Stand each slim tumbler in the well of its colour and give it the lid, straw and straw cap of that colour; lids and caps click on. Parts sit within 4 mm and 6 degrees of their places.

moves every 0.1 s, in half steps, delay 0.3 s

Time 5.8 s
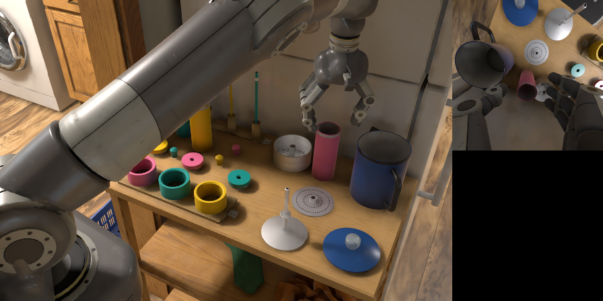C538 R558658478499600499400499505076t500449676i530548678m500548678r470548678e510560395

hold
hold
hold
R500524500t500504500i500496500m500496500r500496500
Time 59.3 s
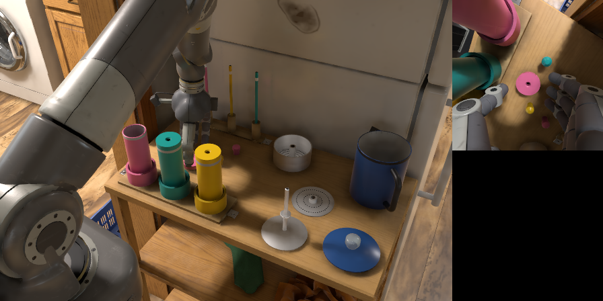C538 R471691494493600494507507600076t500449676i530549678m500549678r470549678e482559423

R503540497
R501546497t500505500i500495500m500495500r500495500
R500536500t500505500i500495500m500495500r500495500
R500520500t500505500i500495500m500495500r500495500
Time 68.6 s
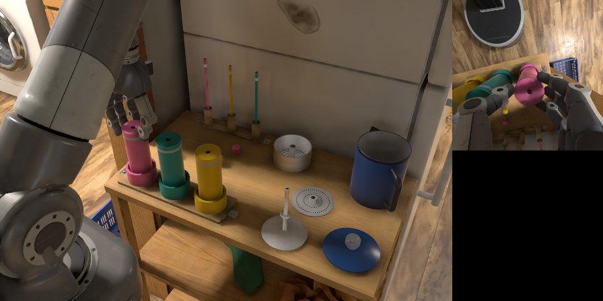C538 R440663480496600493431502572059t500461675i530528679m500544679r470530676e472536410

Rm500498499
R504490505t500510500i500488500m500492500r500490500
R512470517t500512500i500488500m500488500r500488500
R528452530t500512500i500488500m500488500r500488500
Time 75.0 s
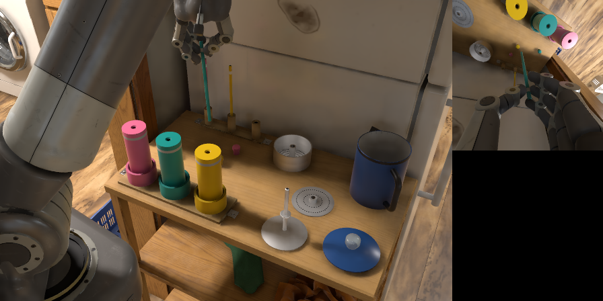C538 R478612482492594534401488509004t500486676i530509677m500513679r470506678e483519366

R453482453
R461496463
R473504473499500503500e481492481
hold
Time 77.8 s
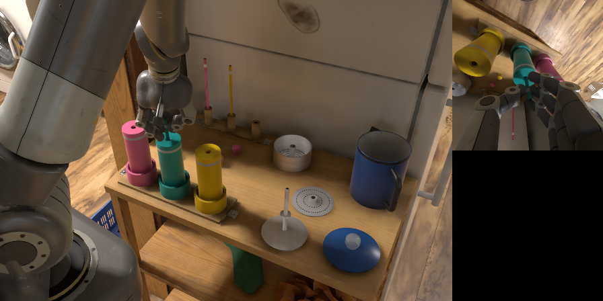C538 R462652467489593534402485509004t500486676i530509677m500513679r470506678e480519373

R500498500t500501500m500498499
Rt500499500m500501500
Rt500498500i500502500m500502500r500502500
Rt500497500i500504500m500503500r500504500
Rt500496500i500505500m500504500r500505500
Rt500491500i500510500m500508499r500514500
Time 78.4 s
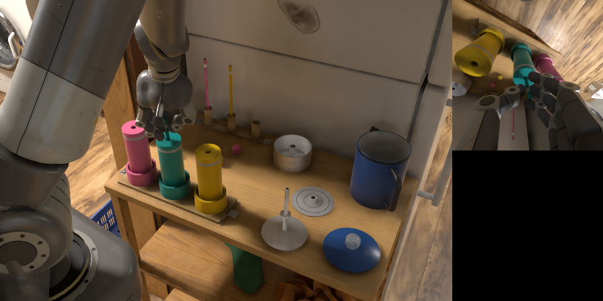C538 R462652467489593534402485509007t500485676i530510677m500515679r470507678e480519373

Ri500509501
Rt500494500
Ri500504501m500502500
R500494500
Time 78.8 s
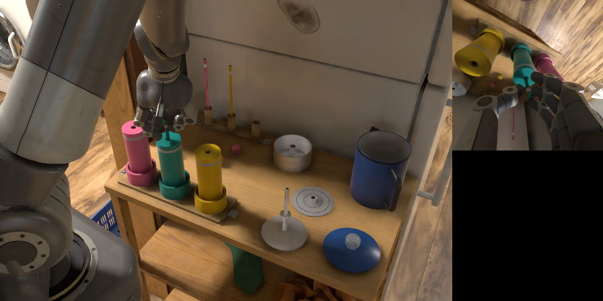C538 R462652467489593534402485509021t500477676i530519678m500522678r470519678e480519373

R500476500
R503452501m500499500
R507430508
R516426526
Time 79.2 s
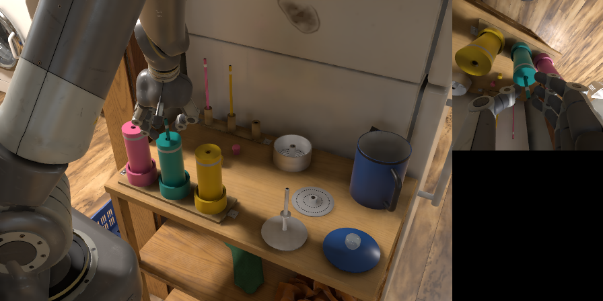C538 R462650467489593534402485509024t500476676i530521678m500523678r470521678e479518371

R531444557
R544468582
R550492591500500500500
R551502590
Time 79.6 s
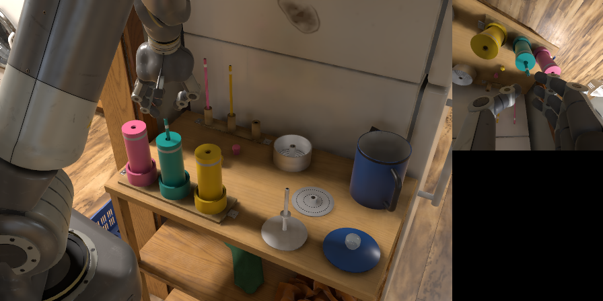C538 R466635473489593534401485509023t500476676i530521678m500522678r470521678e479517367

R552504592501500497500
R553506594
R552506592501500497500
R552506592501500496500
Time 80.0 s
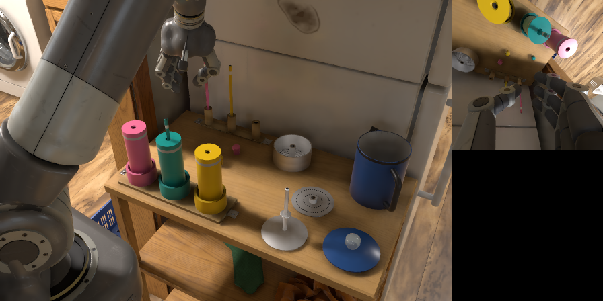C538 R479635496489594533401485508023t500476676i530521678m500522678r470521678e488527381

R552508592
R550510591
R550514586
R544518576503500497500
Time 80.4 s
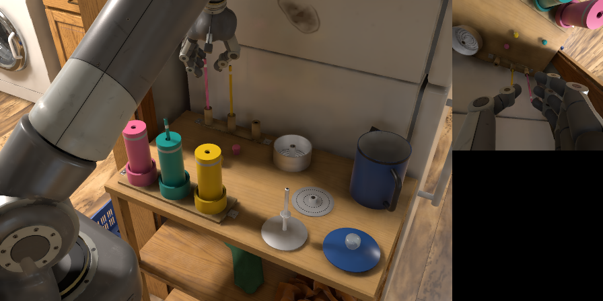C538 R489636513490594533401487508023t500476676i530521678m500522678r470521678e493540397

R532524554
R518522532
R509510514
hold
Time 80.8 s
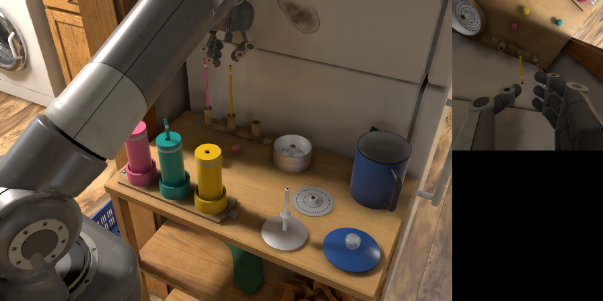C538 R498640529490594533401487508023t500476676i530522678m500522678r470521678e493553411

hold
hold
R501528502500502500500t500506500i500495500m500495500r500496501
R501554504
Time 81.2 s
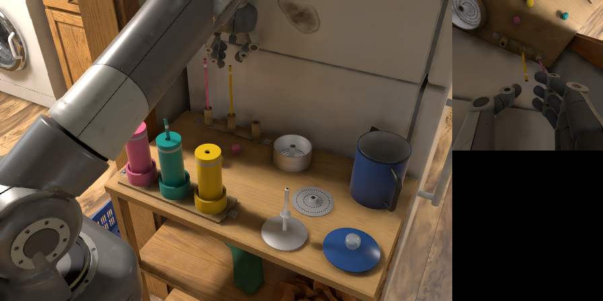C538 R499642531491594533401488508023t500476676i530522678m500522678r470521678e493555412

R501562504i500495500m500495500r500496500
R501552502t500506500i500494500m500494500r500494500
R499528498502500499500t500506500i500495500m500495500r500494500
R499508498t500506500i500494500m500494500
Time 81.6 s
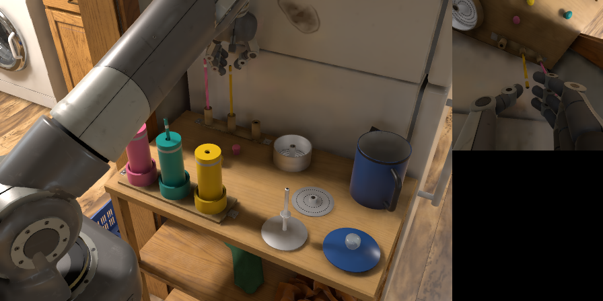C538 R499652532491594533401488509013t500481676i530517678m500517678r470518678e494559414

Rt500506500i500494500m500494500r500494500
Rt500501500i500494500m500499500r500494500
R500500500t500502499i500499499m500498499r500499499
Rt500504498i500500499m500496498r500499499
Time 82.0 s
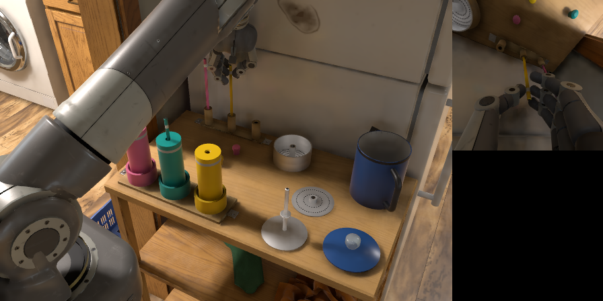C538 R499655532492594534401488509004t500486677i530510678m500513679r470511679e494561415

Rm500496498
Rt500505498i500499499m500495498r500499499
Ri500499500r500499500
hold
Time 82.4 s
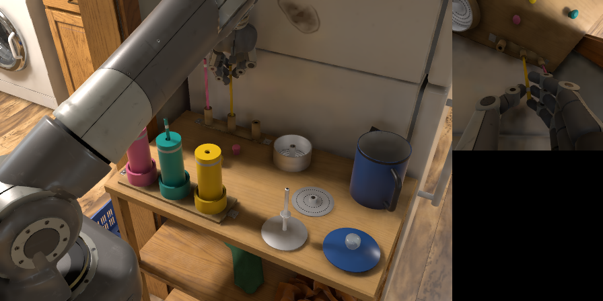C538 R499655532492594534401488509003t500486676i530509677m500513679r470509677e494561415

hold
R500480500
R500458500
R500436500
R501426496e495474485
R497426480500502500500
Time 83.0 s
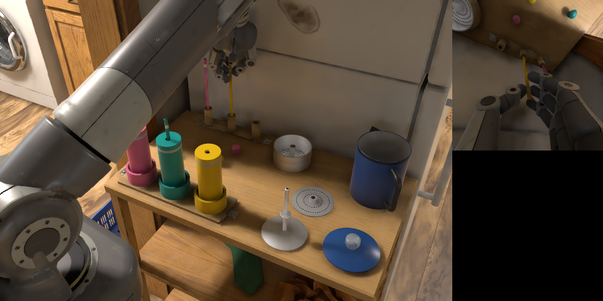C538 R499649532492594534401488509003t500487676i530508677m500513679r470509678e494559414

R492436460500506500500
R486444433500508500500
R481454411498510501500
R479456399499512503500
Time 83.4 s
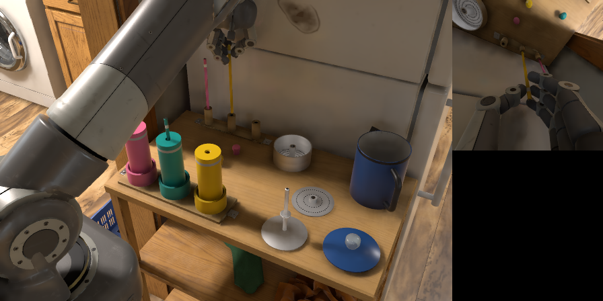C538 R498635528493594535401488511003t500487676i530508677m500513679r470509678e492549408

R480458397499512503500
R479456399498512501500
R479456399498512501500
R479456399499512503500
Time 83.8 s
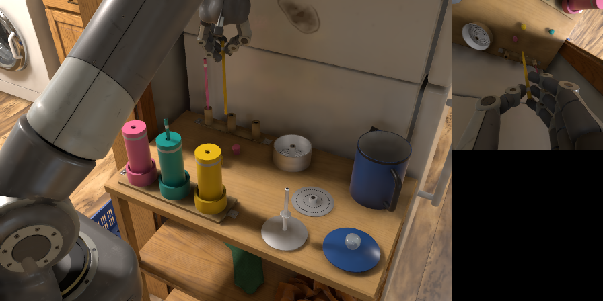C538 R494624504496593535403488521003t500487676i530508677m500513679r470509678e489531388

R479458401499512503500
R481464411498514501500e433452426
R483468423496518501500
R484472431497516503500
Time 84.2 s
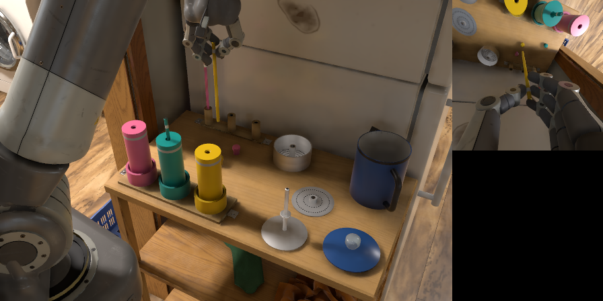C538 R489614482499593536405488530003t500487676i530508677m500513679r470509678e476516369

R489480445499508503500e415470469
R492486454498502501500e414478486
R492486460e406482498
R490488461498500501500
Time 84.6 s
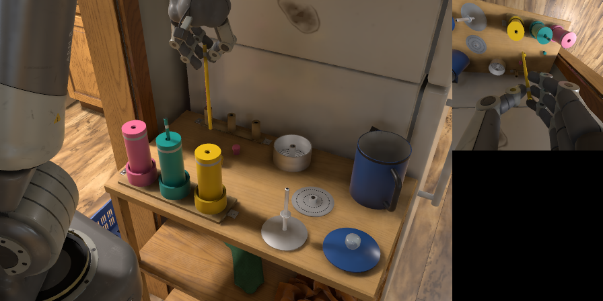C538 R486610469502594535409487539003t500487676i530508677m500513679r470509678e458508358

R490492459
R491502458
R494506466
R498504482
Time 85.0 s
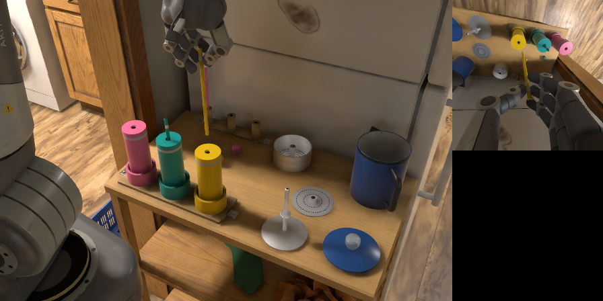C538 R484608461502594535409488539003t500487676i530508677m500513679r470509678e433505360

hold
R500500500
hold
R505502496
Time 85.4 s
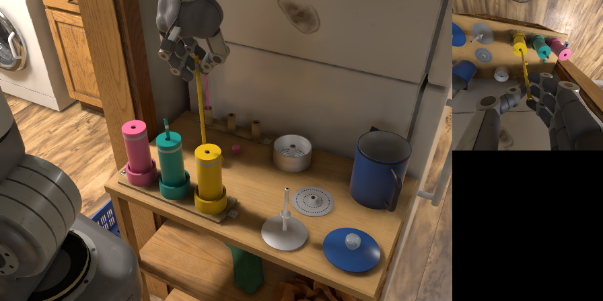C538 R484608456502594535409487539003t500487676i530508677m500513679r470509678e424506361

R511512490501500502500
R515520488
R510524492
R503526497
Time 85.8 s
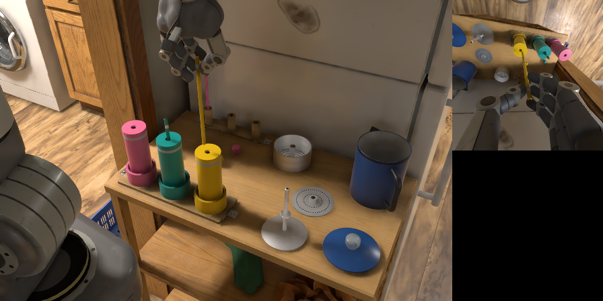C538 R485610455501594535409487539003t500487676i530508677m500513679r470509678e426506361

R500528500502500499500
R500538500
R501554497500502500500
R502570499
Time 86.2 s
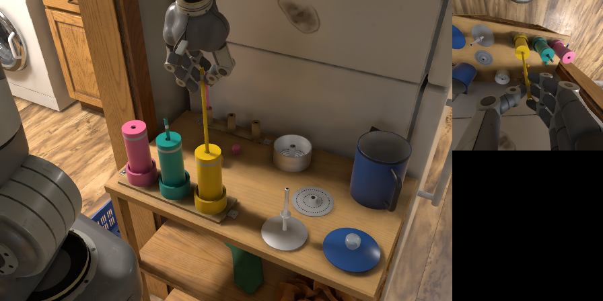C538 R486615454501594535409486539003t500487676i530508677m500513679r470509678e432505360

R501584502
R499590503
R496592501
R496584499
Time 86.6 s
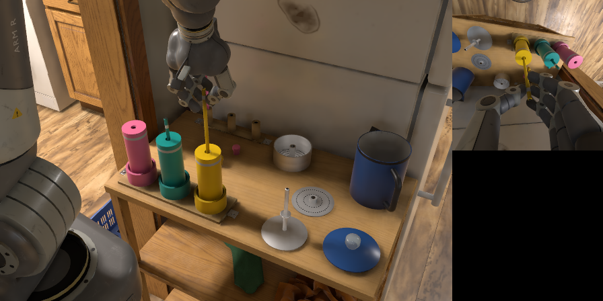C538 R486630454501594535409486539003t500487676i530508677m500513679r470509678e454507357

R499568498
R501550497
R500528500
R500514500
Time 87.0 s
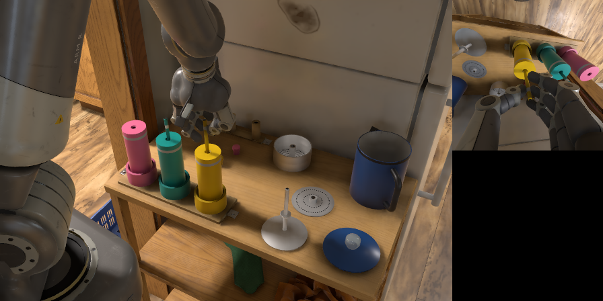C538 R486650454501594535409486539003t500487676i530508677m500513679r470509678e469512364

hold
hold
hold
hold
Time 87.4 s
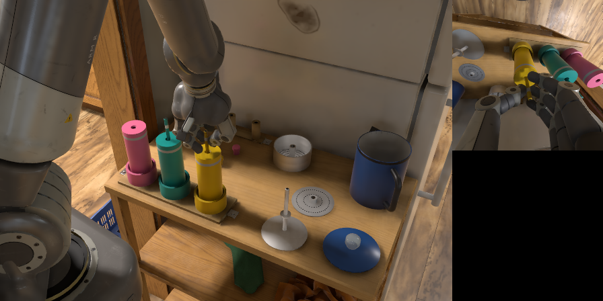C538 R486653454501594535409486539003t500487676i530508677m500513679r470509678e471513367

R499498498t500502500m500497499
Rt500501500m500499500
Rt500499500i500502500m500501500r500502500
Rt500497500i500503500m500503500r500503500
Rt500496499i500505500m500504499r500505500
Rt500492499i500509500m500507499r500509500
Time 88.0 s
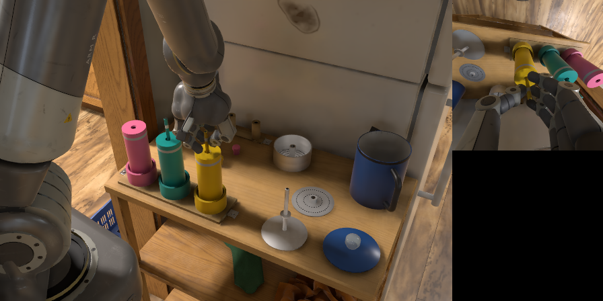C538 R486652454501594535409486539004t500486676i530508677m500514679r470509678e470513366

Rt500491499i500511500m500507499r500511500
Rt500493500m500505500
hold
R500498506500498500500
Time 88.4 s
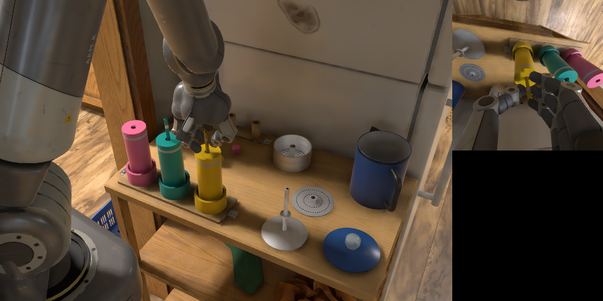C538 R486652454501594535409486539016t500480675i530516677m500520678r470517678e470513366

R499496520
R499494539500496500500
R497490563500492500500
R496486582500492500500
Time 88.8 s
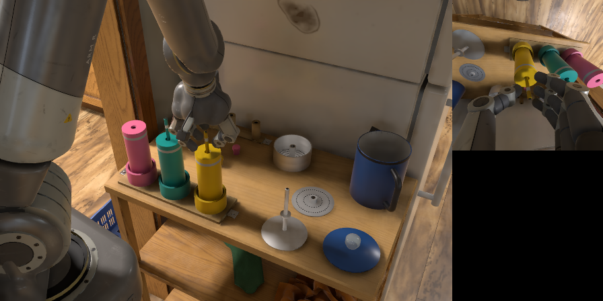C538 R486652455501594535409486539022t500476676i530521677m500522678r470522678e471513367

R495482599500490500500
R495482606499488498500
R494482608501488497500
R494480608502490499500
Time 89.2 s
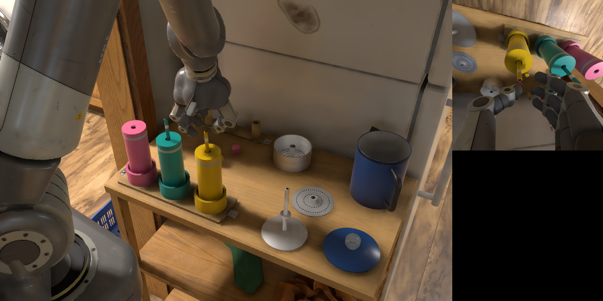C538 R485650470499594535407486534022t500476676i530521677m500522678r470522678e476518376

R494480606502490499500
R495480606502488499500
R496482608502486499500
R496482608502484499500
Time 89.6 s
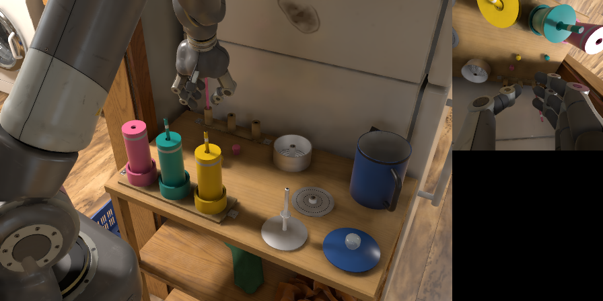C538 R483645497496594534404487525022t500476676i530522677m500522678r470522678e480526390

R494484608502482499500
R494486606501484497500
R495490604
R496498591502498499500
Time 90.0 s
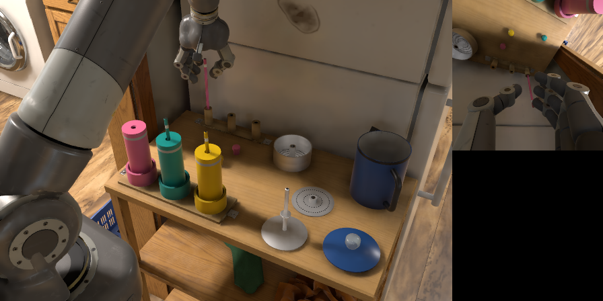C538 R483641518493594534402487514022t500476676i530522677m500522678r470522678e483539406

R498510566
R500514540
hold
hold
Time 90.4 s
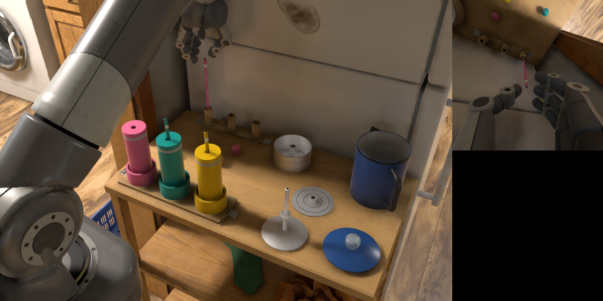C538 R481641539491594533401488508022t500476676i530522677m500522678r470522678e479554421

hold
R500500500
R501512502t500504500i500496500m500495500r500496500
R501538502
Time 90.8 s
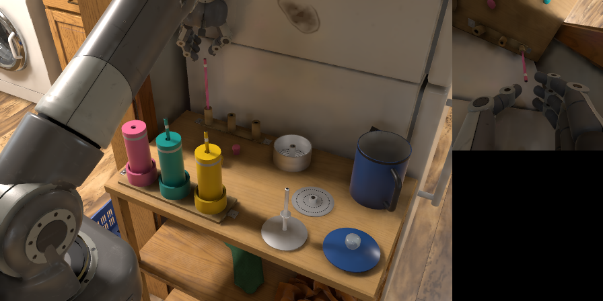C538 R481642542491594534401488509022t500476676i530522677m500522678r470522678e479555423

R502556499t500504501i500496501m500495500
R500558500t500504500i500496500m500495499r500496500
R500542500t500505500i500496500m500495500r500496500
R500520500t500506500i500495500m500495500r500496500
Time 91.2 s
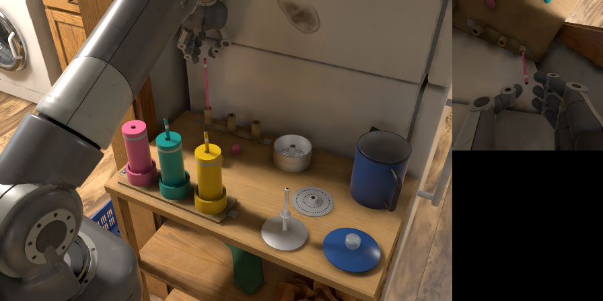C538 R481648542491594533401488509016t500479676i530519678m500518678r470519678e480558424

Rt500505500i500496500m500496500r500496500
Rt500505500i500496500m500495500r500496500
Rt500500499i500495500m500499500r500496500
Ri500495500r500496500
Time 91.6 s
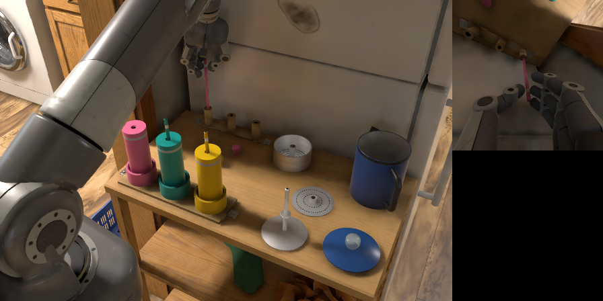C538 R481655542491594534401488509006t500484676i530514678m500513678r470515678e481561425

Rt500499499i500495500m500500499r500496500
Rr500496500
Rt500503499i500500499m500497499r500500499
hold
